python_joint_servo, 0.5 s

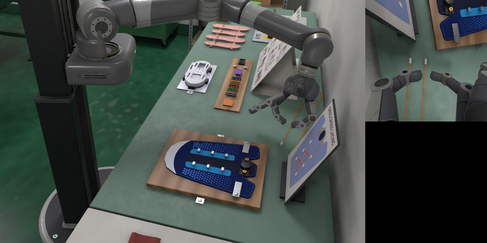R joints -23 84 -75 61 -95 -98 24, 702 -167 867, -23 -29 -93, -88 47 7, 17, tips 0 -21 158, 30 125 157, 0 19 160, -30 125 157. Torso joints 767. Base. Camera 324 -1168 1566, 2 82 -57, 100 -1 2
arm.servo_j([-0.394, 1.464, -1.308, 1.065, -1.657, -1.709, 0.424])
arm.gripper.move(0.017)
arm.move_thumb(0.000, -0.021, 0.158)
arm.move_index(0.030, 0.125, 0.157)
arm.move_middle(0.000, 0.019, 0.160)
arm.move_ring(-0.030, 0.125, 0.157)
torso.move(0.767)
base.move(0.000, 0.000, 0.000)

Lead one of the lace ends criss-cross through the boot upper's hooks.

arm.servo_j([-0.387, 1.509, -1.296, 1.088, -1.648, -1.649, 0.388])
arm.move_thumb(0.000, -0.020, 0.157)
